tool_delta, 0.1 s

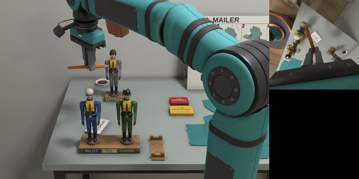R -137 462 1041, 2 100 8, -69 -5 72, 10. Base. Camera 718, 0 46 89, 100 0 0

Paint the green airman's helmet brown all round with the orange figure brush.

R537440503503499490490 B500500500
